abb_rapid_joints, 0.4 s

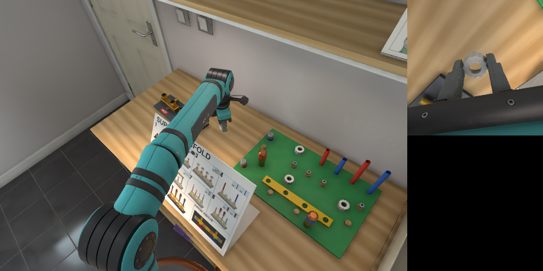R joints -28 9 92 0 80 -122, 667 318 91, 0 0 -100, -50 -86 0, 33. Base. Camera 269 -177 833, 32 54 -78, 76 -64 -13
MoveAbsJ [-27.7,8.6,91.6,-0.2,79.7,-122.1], vmax, fine, tool0;
g_MoveTo 32.7;
Set_base [0.0,0.0,0.0];

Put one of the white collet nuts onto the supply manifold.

MoveAbsJ [-32.4,9.7,89.5,0.1,80.7,-151.6], vmax, fine, tool0;
g_MoveTo 22.8;
